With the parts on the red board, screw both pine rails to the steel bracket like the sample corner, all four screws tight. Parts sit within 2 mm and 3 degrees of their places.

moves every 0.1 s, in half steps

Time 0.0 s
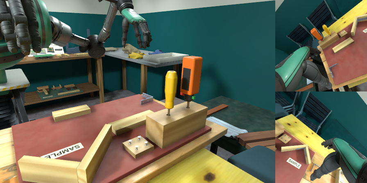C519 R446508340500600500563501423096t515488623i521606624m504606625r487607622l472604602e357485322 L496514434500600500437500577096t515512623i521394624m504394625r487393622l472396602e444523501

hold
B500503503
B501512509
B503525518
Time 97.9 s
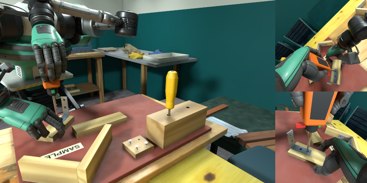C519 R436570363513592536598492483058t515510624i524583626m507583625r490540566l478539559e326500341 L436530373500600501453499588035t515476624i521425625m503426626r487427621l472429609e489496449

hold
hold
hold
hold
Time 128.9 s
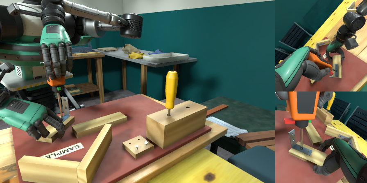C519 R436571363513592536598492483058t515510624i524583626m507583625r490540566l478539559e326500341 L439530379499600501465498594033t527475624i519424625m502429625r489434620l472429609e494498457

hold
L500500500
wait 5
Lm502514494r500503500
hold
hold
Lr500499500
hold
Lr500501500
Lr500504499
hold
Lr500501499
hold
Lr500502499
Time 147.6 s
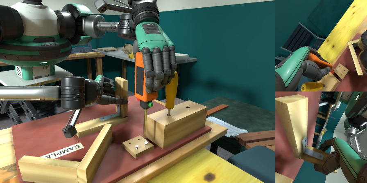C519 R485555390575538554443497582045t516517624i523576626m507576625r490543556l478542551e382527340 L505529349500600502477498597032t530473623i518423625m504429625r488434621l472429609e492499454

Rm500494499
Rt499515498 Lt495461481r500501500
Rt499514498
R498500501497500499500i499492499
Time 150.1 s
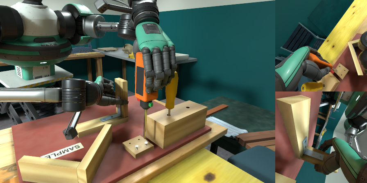C519 R485556390575538555442497581046t514516624i524576626m507577626r490543556l478542551e382528340 L505529349500600502477498597032t529473623i518423625m503429625r488434621l472429609e492499454

Lr500497500
hold
hold
R498498501 Lr500505499
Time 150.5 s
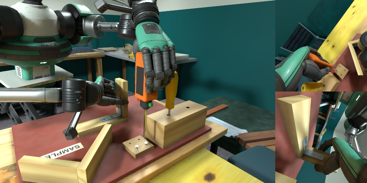C519 R485556390575538555442497581046t514516624i524576626m507577626r490543556l478542551e383528340 L505529349500600502477498597032t529473623i518423625m503429625r488431621l472429609e492499454

R496496501t501513498m499494498
R496496501500502500500
R498498501 Lr500497501
hold
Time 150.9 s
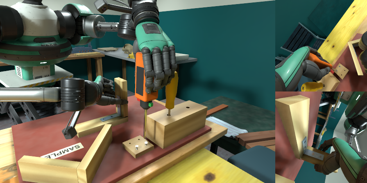C519 R484556390575537554443497582046t514516624i524576626m507577625r490543556l478542551e382528340 L504529349500600502477498597032t529473623i518423625m503429625r488434621l472429609e492499454

hold
Lr500501500
R498500501
hold
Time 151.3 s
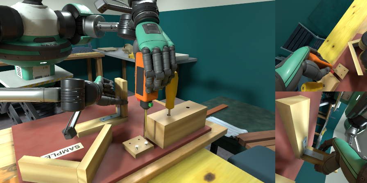C519 R484556390575538554443497582046t514516624i524576626m507577625r490543556l478542551e382528340 L505529349500600502477498597032t529473623i518423625m503429625r488433622l472429609e492499454

Li502524495r500499500
hold
hold
R500500500t501507499i500496499m500497499
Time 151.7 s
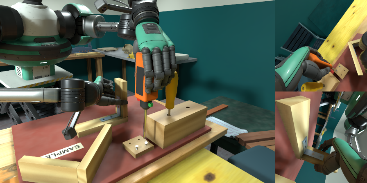C519 R484556390575538554443497582046t514516624i524576626m507577625r490543556l478542551e382528340 L505529349500600502477498597033t529473623i519423625m503429625r488432622l472429609e492499454

Rt500501500i500499500m500499500 Li501525494r500502499
Rt500499500i500501500m500501500
Rt500499500i500501500m500501500
hold
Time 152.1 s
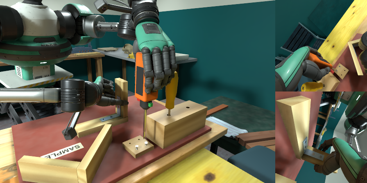C519 R484556390575538554443497582049t514514624i524578626m507578625r490543556l478542551e382528340 L504529349500600502477498597033t529473623i519423625m504429625r488433621l472429609e492499454

hold
Rt500498500i500502500m500502500
Rt500493500i500508500m500507500r500499502l500499501
Rr500500504l501498505
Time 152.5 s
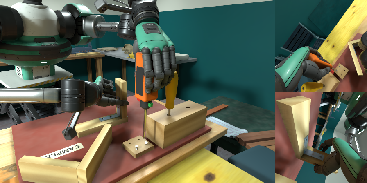C519 R484556390575538554443497582058t514510624i524583626m507583625r490543557l478541552e382528340 L504529349500600502477498597033t529473623i519423625m504429625r488433621l472429609e492499454

Rt501496500r500499504l500499504
Rt501499500i500501500r500497504l500499503
Rr500497504l500500502
Rt500501500r500499505
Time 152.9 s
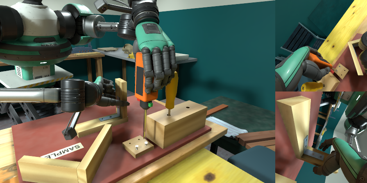C519 R484556390575538554443497582063t515508624i524585626m507585625r490540563l478540556e382528340 L504529349500600502477498597033t529473623i519423625m504429625r488433621l472429609e492499454

Rl501500502
Rr500500502
Rt500502500m499498500r500500501l501499503
R498498501500502500500t500504500i500496500m499496500
R498498501500506500500
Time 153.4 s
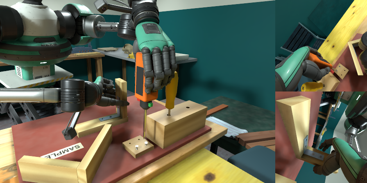C519 R484556390575538554443497582059t515510624i524584626m506583625r490540566l479539559e382528340 L505529349500600502477498597033t529473623i519423625m504429625r488433621l472429609e492499454

R498498501500508500500t500502500i500500499m500499500
R498498501497510499500t500503500i500500499m500499500r500500499l500501499
R498498501497510499500t500501500i500499500r500501500l500501500
R498500501500508500500r500500501
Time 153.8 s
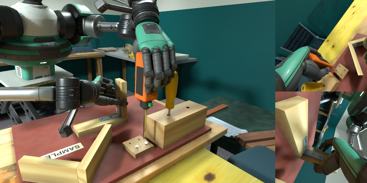C519 R484556389579538548449498586054t515513624i524582625m506581625r490540566l479539559e378527339 L504529349500600502477498597033t529473623i519423625m504429625r488433621l472429609e492499454

R498500501r500500501l500500501
R498498501500502500500
hold
hold
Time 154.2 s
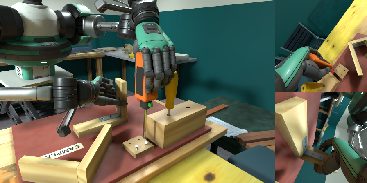C519 R484556389580538546451498587054t515513624i524581625m506581625r490540567l478539560e377528339 L505529349500600502477498597033t529473623i519423625m504429625r488433621l472429609e492499454

Rt500501500i500498500m500498500
Rt500505500i500495500m500495500
Ri500495500
Rt500504500i500495500m500495500
Rt500502500i500499500m500499500r500500499l500500499
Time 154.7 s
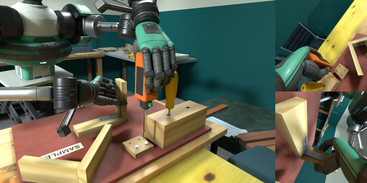C519 R484556389580538546451498587048t515515625i524577626m506577625r490540567l478539560e377528339 L504529349500600502477498597033t529473623i519423625m504429625r488433621l472429609e492499454

Rr500500498l500500498
Rr500500497
Rl501500498
Rt500504500m500498500r500501498
hold
